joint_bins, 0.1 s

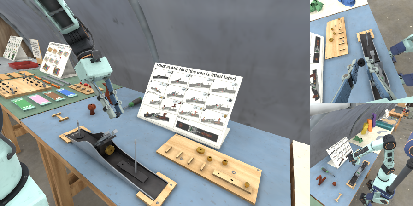R joints -51 15 -25 123 -30 64 -46, 370 17 169, 1 -60 -80, -100 -1 0, 22. Torso joints 309. Base. Camera 43 -379 423, 74 53 -41, 59 -80 4

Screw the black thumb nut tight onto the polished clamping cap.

120 135 134 127 131 132 140 0 128 128 128 128
